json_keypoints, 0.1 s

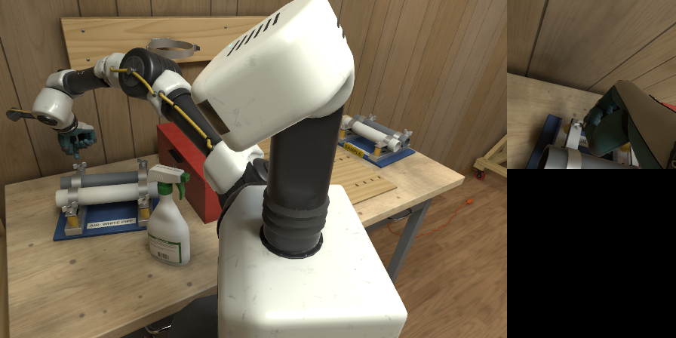R 500 -639 126, -1 -1 -100, 4 -100 1, 0, tips 26 46 84, 17 49 125, 6 44 75, -10 40 71, -22 38 64. Base. Camera 88 263 666, -11 -84 -53, -99 8 8
{"arm": {"points": [500.6, -637.5, 245.6, 499.2, -629.0, 125.5, 499.9, -649.0, 125.7], "thumb": [25.6, 45.6, 83.8], "index": [17.2, 48.7, 124.8], "middle": [6.1, 43.7, 74.7], "ring": [-9.6, 39.7, 70.6], "little": [-22.4, 38.1, 64.0]}, "base": [0.0, 0.0, 0.000]}

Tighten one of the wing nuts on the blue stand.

{"arm": {"points": [501.4, -639.5, 250.4, 499.7, -630.9, 130.3, 500.9, -650.9, 130.5], "thumb": [23.1, 44.0, 81.9], "index": [17.2, 47.2, 124.1], "middle": [6.1, 43.7, 74.4], "ring": [-9.9, 40.0, 66.3], "little": [-22.1, 37.8, 60.7]}, "base": [0.2, 0.0, 0.000]}
